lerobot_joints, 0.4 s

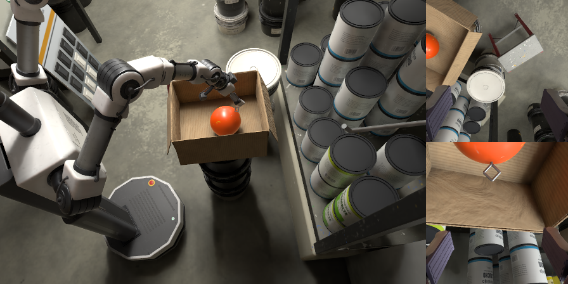R joints 134 -14 83 2 -23 23, 720 -155 1199, 46 -5 -88, 21 98 5, 96. L joints 151 0 38 0 -112 0, 563 249 1576, 0 0 -100, 0 100 0, 96. Torso joints 826. Camera 350 -704 2125, 17 41 -89, 83 -55 -10
{"right_j1.pos": 133.9, "right_j2.pos": -13.6, "right_j3.pos": 82.9, "right_j4.pos": 1.9, "right_j5.pos": -23.5, "right_j6.pos": 23.4, "right_grip.pos": 100, "left_j1.pos": 150.7, "left_j2.pos": 0.0, "left_j3.pos": 38.3, "left_j4.pos": 0.0, "left_j5.pos": -112.2, "left_j6.pos": 0.0, "left_grip.pos": 100, "t1.pos": 825.9}

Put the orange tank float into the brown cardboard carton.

{"right_j1.pos": 135.0, "right_j2.pos": -13.5, "right_j3.pos": 82.5, "right_j4.pos": 2.4, "right_j5.pos": -25.1, "right_j6.pos": 22.9, "right_grip.pos": 100, "left_j1.pos": 150.7, "left_j2.pos": 0.0, "left_j3.pos": 38.4, "left_j4.pos": 0.0, "left_j5.pos": -112.2, "left_j6.pos": 0.0, "left_grip.pos": 100, "t1.pos": 825.9}
